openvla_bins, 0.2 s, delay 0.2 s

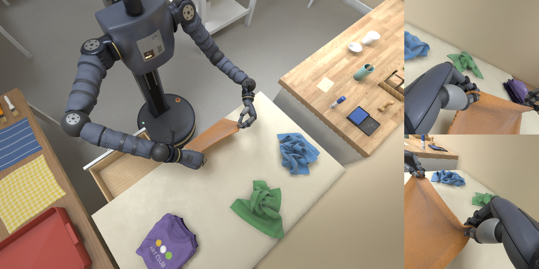R -5 99 900, 31 9 95, 92 24 -33, 0, tips 15 40 126, 22 54 127, 3 49 125, -13 47 122, -28 49 109. L 191 -47 967, -65 76 0, -73 -63 25, 0, tips 16 -42 124, 23 -53 126, 1 -50 126, -13 -47 121, -27 -49 109. Base. Camera 1839, 2 -38 -92

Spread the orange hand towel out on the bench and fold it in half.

139 146 134 125 129 130 0 128 128 128 128 128 128 128 128 128 128 128 128 128 128 128 139 146 134 131 129 123 0 128 128 128 128 128 128 128 128 128 128 128 128 128 128 128 128 128 128
